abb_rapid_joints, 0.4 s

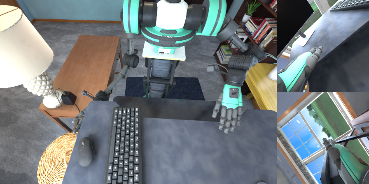R joints 4 -2 23 85 138 -35 26, 543 -353 409, 49 19 85, 86 -24 -44, 29, tips 55 104 74, 27 143 96, 5 153 102, -18 145 97, -40 122 86. L joints 29 58 -21 126 48 -89 42, 442 247 419, -3 -1 -100, -100 0 3, 29, tips 55 -104 74, 27 -143 96, 5 -153 102, -17 -145 97, -40 -122 87. Torso joints 441. Camera 782 -63 966, -58 -9 -81, -14 99 -1
T_ROB_R: MoveAbsJ [4.1,-1.9,23.4,85.0,137.8,-35.1,25.8], vmax, fine, tool0;
T_ROB_R: g_MoveTo 29.5;
T_ROB_R: Set_thumb [55.0,103.8,74.3];
T_ROB_R: Set_index [26.6,143.4,96.4];
T_ROB_R: Set_middle [4.7,153.2,101.7];
T_ROB_R: Set_ring [-17.5,144.7,97.3];
T_ROB_R: Set_little [-39.7,122.1,86.5];
T_ROB_L: MoveAbsJ [29.3,57.8,-21.4,126.4,48.3,-88.9,41.6], vmax, fine, tool0;
T_ROB_L: g_MoveTo 29.5;
T_ROB_L: Set_thumb [55.1,-104.0,74.2];
T_ROB_L: Set_index [26.6,-143.4,96.4];
T_ROB_L: Set_middle [4.6,-153.5,102.2];
T_ROB_L: Set_ring [-17.3,-145.0,97.4];
T_ROB_L: Set_little [-39.7,-122.0,86.6];
Set_torso [440.9];

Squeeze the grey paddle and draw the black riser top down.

T_ROB_R: MoveAbsJ [7.6,-1.8,22.2,81.7,142.5,-37.3,20.0], vmax, fine, tool0;
T_ROB_R: Set_thumb [54.8,103.9,74.3];
T_ROB_R: Set_index [26.7,143.4,96.4];
T_ROB_R: Set_middle [4.8,153.3,101.6];
T_ROB_R: Set_ring [-17.3,145.2,97.0];
T_ROB_R: Set_little [-40.4,123.4,84.7];
T_ROB_L: MoveAbsJ [24.1,58.3,-22.9,126.1,44.4,-83.7,42.4], vmax, fine, tool0;
T_ROB_L: g_MoveTo 29.6;
T_ROB_L: Set_thumb [55.1,-103.9,74.3];
T_ROB_L: Set_index [26.7,-143.4,96.4];
T_ROB_L: Set_middle [4.8,-152.9,101.6];
T_ROB_L: Set_ring [-17.3,-145.0,97.3];
T_ROB_L: Set_little [-40.5,-123.4,84.7];
